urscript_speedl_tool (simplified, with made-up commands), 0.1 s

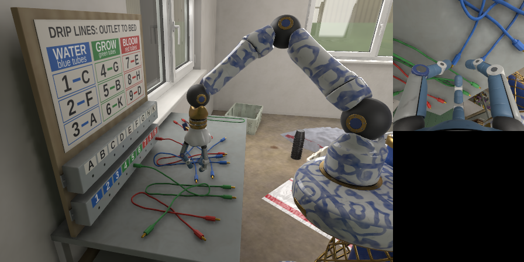R 6 469 769, 0 100 0, 100 0 1, 32, tips 0 -24 147, 21 12 146, -21 12 147. Base. Camera 529, 0 40 92, 100 0 0

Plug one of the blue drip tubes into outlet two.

speedl(in_tool([0.010, 0.000, 0.082, 0.00, 0.00, 0.00]), a=5)
rq_move(197)
set_thumb([0.000, 0.000, 0.000])
set_index([0.000, 0.000, 0.000])
set_middle([0.000, 0.000, 0.000])
set_base([0.000, 0.000, 0.00])
